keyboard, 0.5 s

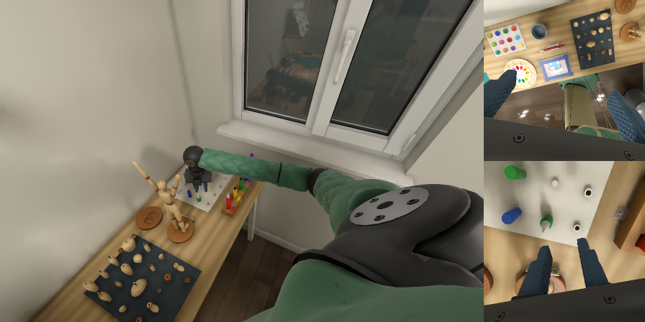R -186 757 596, 0 100 0, 100 0 4, 32. L -547 101 135, 0 100 0, 80 0 60, 110. Base. Head -37 43. Camera 1652, 0 69 72, 100 -1 0

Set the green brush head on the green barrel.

R> a22 f18 w10 q13
